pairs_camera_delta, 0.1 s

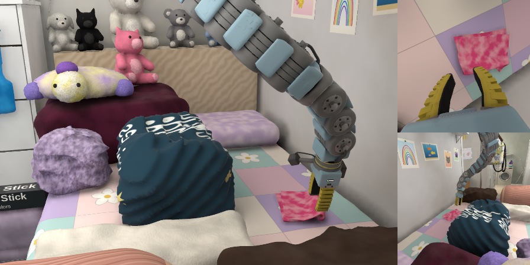R 325 185 1071, 0 81 59, -4 -59 80, 44. Base. Camera 578, -1 -95 -30

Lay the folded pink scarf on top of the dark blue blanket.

position x=+0 y=-8 z=+1 rotation rx=-8.0 ry=+0.1 rz=+0.0 grip=+3
